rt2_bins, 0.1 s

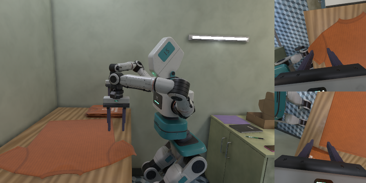R 440 -172 180, 0 0 -100, 99 13 0, 60. L 459 306 157, 0 0 -100, 99 -12 0, 60. Base. Camera 525 1155 518, -19 -96 -19, -98 19 3

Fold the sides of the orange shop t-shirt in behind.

0 128 127 124 128 127 114 136 126 127 125 129 128 142 136 128 128 128
